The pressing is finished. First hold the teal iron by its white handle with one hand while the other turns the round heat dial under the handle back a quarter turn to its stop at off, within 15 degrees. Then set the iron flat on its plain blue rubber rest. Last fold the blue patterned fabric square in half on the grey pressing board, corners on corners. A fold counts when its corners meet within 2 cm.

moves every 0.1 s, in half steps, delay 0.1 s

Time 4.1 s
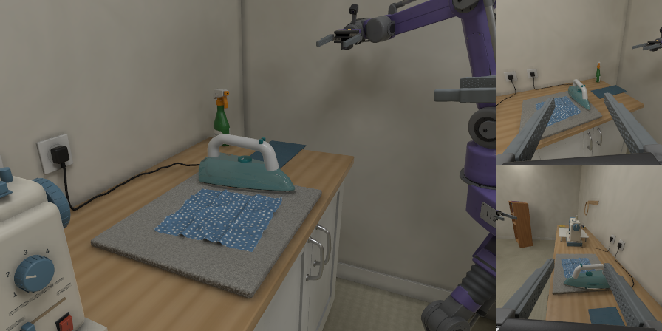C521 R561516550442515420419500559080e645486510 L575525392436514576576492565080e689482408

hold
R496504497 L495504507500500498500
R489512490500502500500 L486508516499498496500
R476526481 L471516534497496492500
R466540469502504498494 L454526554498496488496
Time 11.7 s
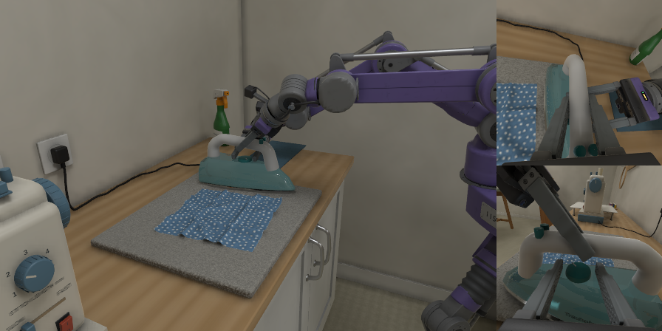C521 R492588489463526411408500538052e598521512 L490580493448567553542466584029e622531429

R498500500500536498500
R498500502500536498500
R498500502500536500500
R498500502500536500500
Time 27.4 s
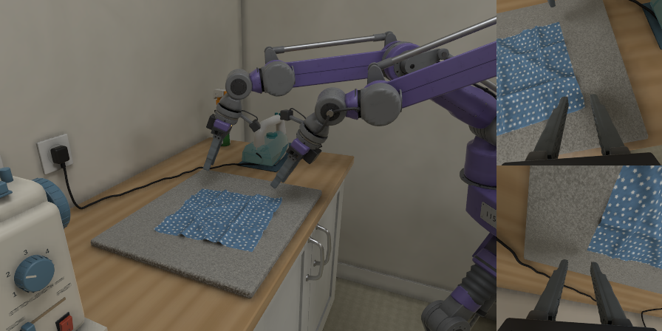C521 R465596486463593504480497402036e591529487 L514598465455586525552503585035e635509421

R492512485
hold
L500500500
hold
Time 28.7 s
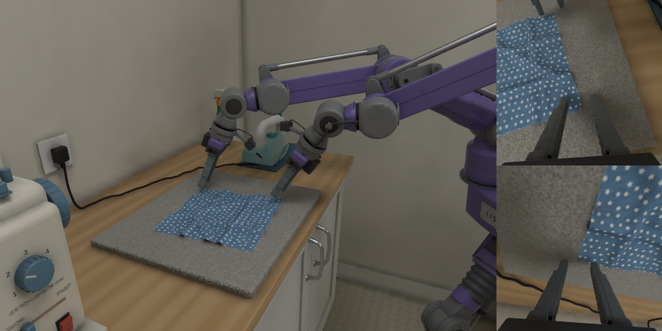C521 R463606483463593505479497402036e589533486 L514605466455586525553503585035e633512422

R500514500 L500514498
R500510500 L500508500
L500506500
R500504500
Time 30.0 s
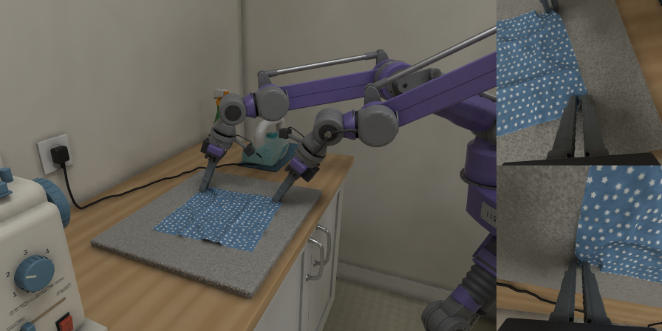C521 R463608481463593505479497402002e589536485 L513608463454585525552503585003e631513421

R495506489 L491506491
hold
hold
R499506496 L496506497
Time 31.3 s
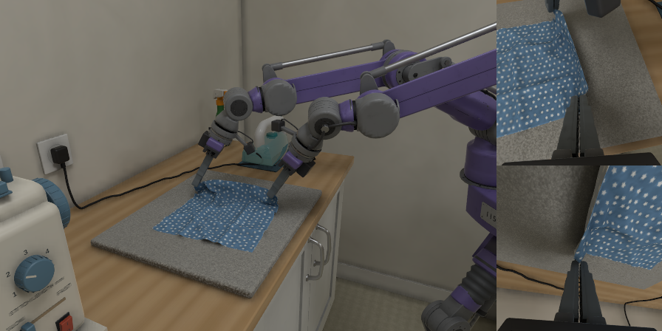C521 R458597469448585501488494401002e593528481 L508597451458585531552495585001e632511415

R482450455499488522500 L484450453510500497500
R481454449499488522500 L485454449510500497500
R479462445499488522500 L481464445510500497500
R478480442499490522500 L478480440510500497500
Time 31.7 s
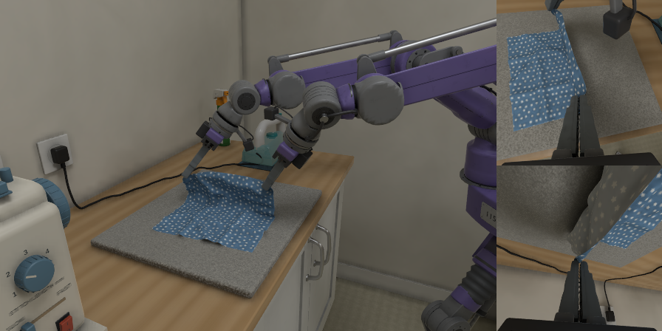C521 R454587458435576495498492400002e596523478 L505587440460584537552488584001e631512409

R476498438499490522500 L478498438511500495500
R478514440499490522500 L478516438509500495500
R480528443499488520500 L480528441508500497500
R481534447499488520500 L481534445510500497500
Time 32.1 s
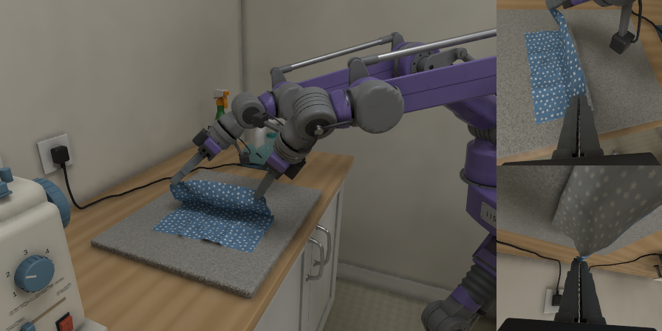C521 R449588446425566490506492400002e596524475 L501589428462582542552481583001e627517405

R484532453498490518500 L482536451508500497500
R489526464498494514500 L487528464506500497500
R493516479499496508500 L493516479504500499500
R497506492499498504500 L497508490
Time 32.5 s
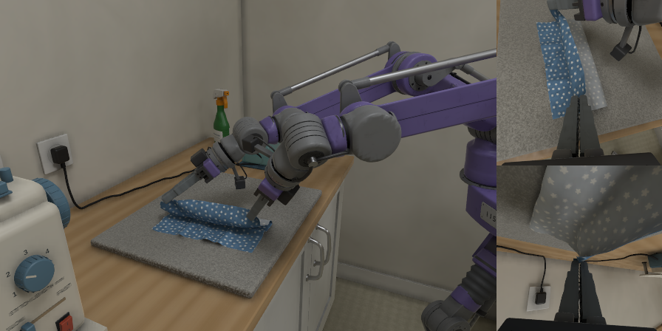C521 R446595437418556485513492401002e593530472 L497595418464580548551475582001e622527399

R500502498
hold
hold
R498504500 L500504498
R496510497 L501510496
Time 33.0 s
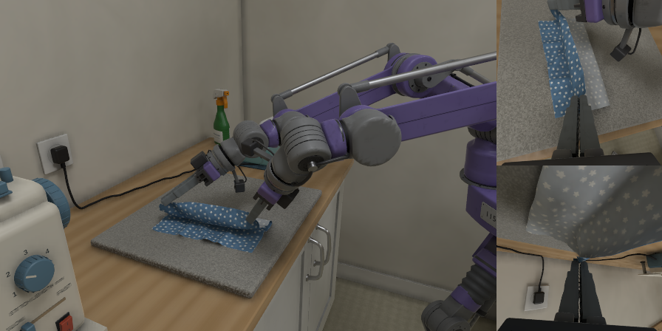C521 R446595437418555484514492401002e593530472 L497596418464580548551475582001e622527399

R491520493 L501518492
R487528490 L500526488
R485530490 L500530488
R487530490 L500528488
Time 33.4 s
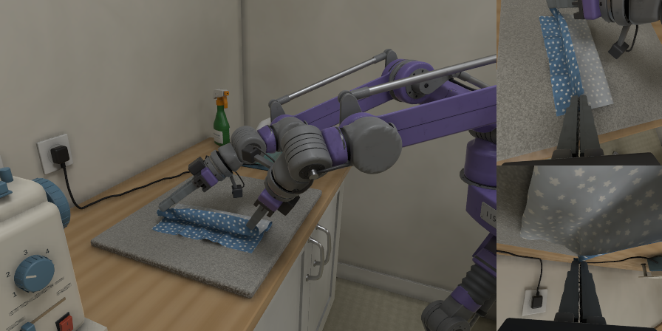C521 R444600435418555484514492401002e591537471 L497600415464580548551475582001e621529398

R491522493 L501520490
R495514495500500500512 L503514492500500500512
R496506497
hold
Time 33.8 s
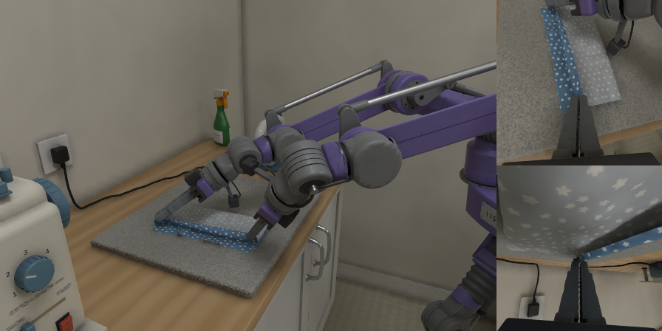C521 R442604434418555484514492401007e590540470 L497604414463580548552475582001e620530397

hold
L498502500
R497504494 L497506494
R494510487 L496508485
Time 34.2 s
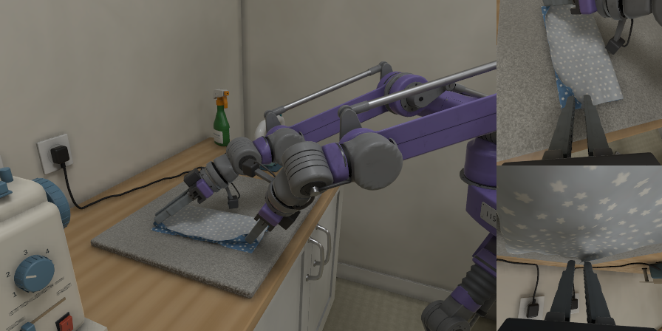C521 R442604433418555484514492401014e589542470 L497605414464580548551475582013e620531397

R489510478 L495508477
R487506476 L494506473
R487502478 L495504475
R491500481 L497502479
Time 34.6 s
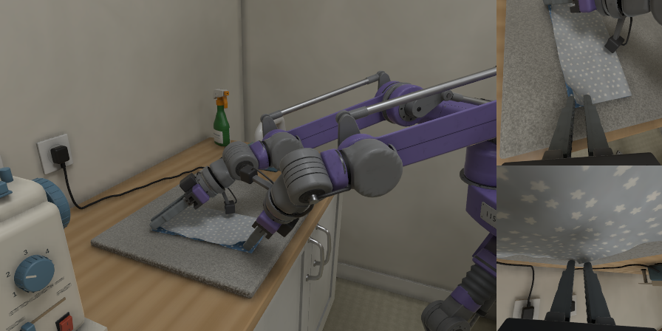C521 R439606429418555485514492401014e588550468 L496606409464580548551475582013e619534395

R495500489 L498500488
hold
hold
hold
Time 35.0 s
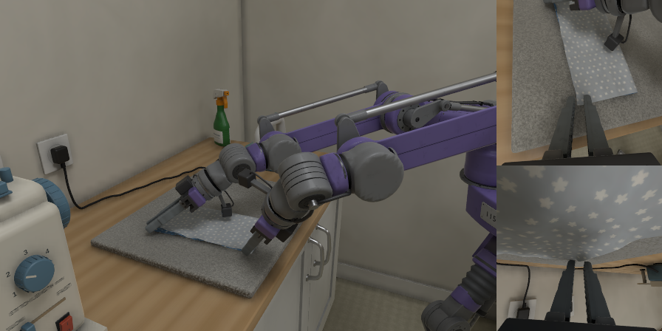C521 R438606427418555484514492401014e587552467 L495606406464580548551475582013e619535394

R504488501 L500486498
R510472501500500500503 L505470495500500500503
R522452505 L517446490
R533436513500500500513 L530430488500500500514
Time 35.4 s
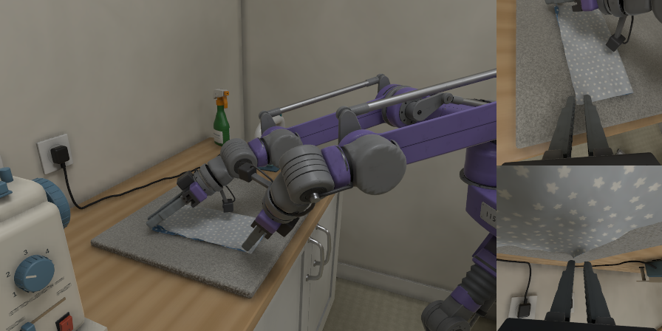C521 R440602427418555484514492401014e588548467 L496602406464580548551475582015e619534394

R547434523 L552430487
R558442532500500500511 L570442487500500500511
R563450539 L582452489
R565456541500500500511 L588460490500500500510
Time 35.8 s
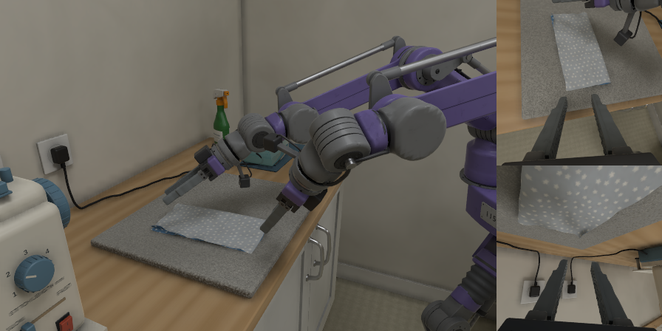C521 R451588433418555484514492401038e596526470 L509588403463580547551475582038e629517394

R565460541 L588464492
R561464541500500498511 L580468493500500498511
R544474530 L560476492
R528484518 L537486495
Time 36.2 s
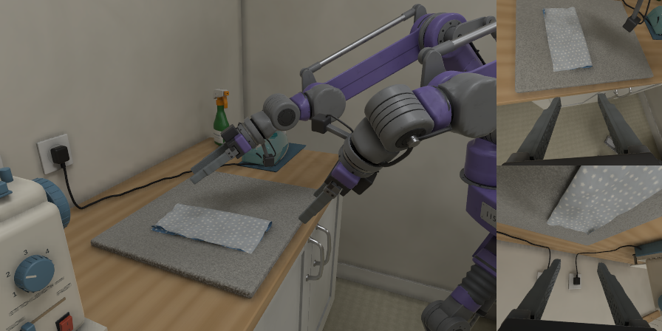C521 R466579442418555484514492401060e609507476 L528579400463580547551475582059e647499395

R511494508 L516494498
R502498502
hold
hold
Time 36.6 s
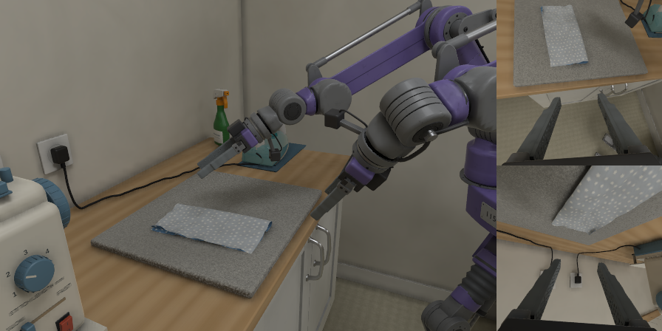C521 R467578443418556484514492401060e611505477 L530579400464580547551474582059e649497395

hold
hold
hold
hold
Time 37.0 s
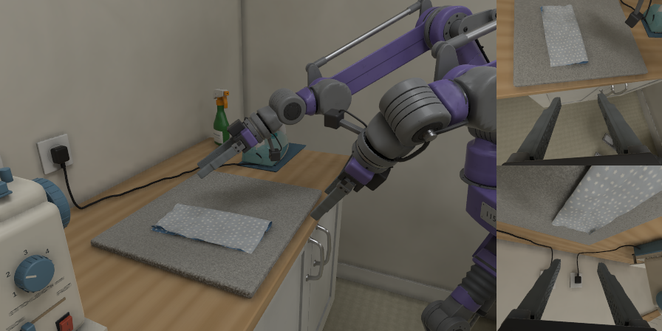C521 R467578443418556484514492401060e611505476 L530579400464580548551474582059e649497395

hold
hold
hold
hold
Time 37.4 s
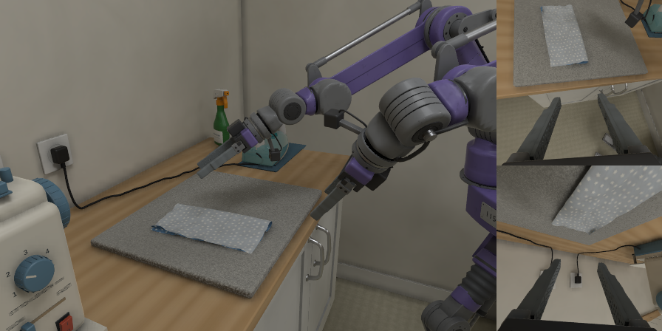C521 R467578443418556484514492401060e611505476 L530579400464580548551474582059e649497395

done
